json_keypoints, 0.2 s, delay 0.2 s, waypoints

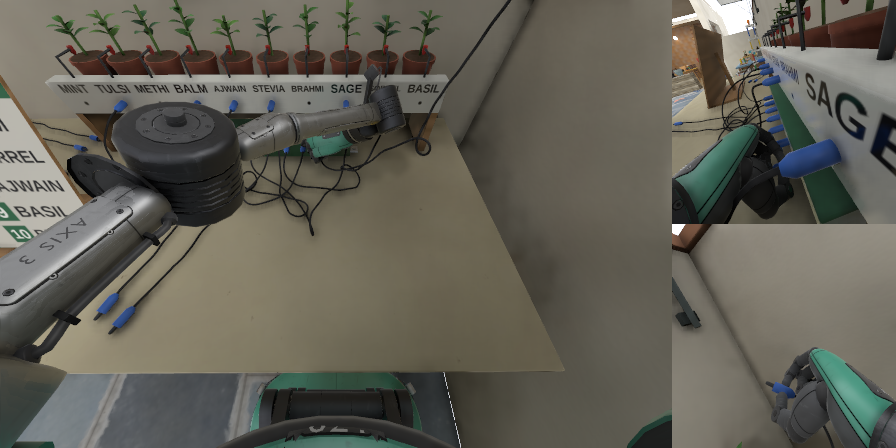R 583 -212 421, 91 -18 -38, -8 -96 27, 2, tips 19 34 106, 19 56 109, 6 46 63, -10 43 56, -22 42 51. L 658 42 31, 41 15 -90, 5 -99 -14, 1, tips 16 -36 106, 18 -57 109, 6 -45 63, -10 -43 56, -22 -42 51. Base. Head 0 43. Camera 170 1 408, 57 0 -82, 0 -100 0
{"right": {"points": [473.9, -190.0, 466.7, 583.8, -201.3, 418.4, 581.9, -222.6, 424.3], "thumb": [19.1, 33.8, 106.4], "index": [18.8, 56.5, 108.5], "middle": [6.4, 45.6, 62.8], "ring": [-10.2, 42.9, 56.2], "little": [-21.8, 41.9, 50.9]}, "left": {"points": [608.9, 23.9, 139.3, 658.4, 31.3, 29.7, 657.3, 51.8, 32.6], "thumb": [15.8, -35.6, 105.7], "index": [18.3, -57.4, 108.8], "middle": [6.1, -45.2, 63.3], "ring": [-10.2, -42.8, 56.1], "little": [-22.3, -42.0, 51.3]}, "base": [0.0, 0.0, 0.000], "head": [0.001, 0.750]}

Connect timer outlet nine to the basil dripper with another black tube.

{"right": {"points": [476.2, -191.0, 465.7, 585.8, -203.2, 417.5, 584.2, -222.4, 422.8], "thumb": [19.1, 44.8, 101.4], "index": [20.7, 45.4, 102.1], "middle": [6.5, 45.1, 62.3], "ring": [-10.6, 43.7, 55.2], "little": [-21.8, 41.9, 50.5]}, "left": {"points": [621.1, 20.9, 138.8, 671.0, 28.1, 29.4, 670.1, 48.2, 32.2], "thumb": [20.4, -56.8, 92.3], "index": [23.6, -34.1, 91.0], "middle": [6.1, -45.2, 62.5], "ring": [-10.3, -42.7, 55.8], "little": [-21.9, -42.0, 51.5]}, "base": [0.2, 0.0, 0.000]}
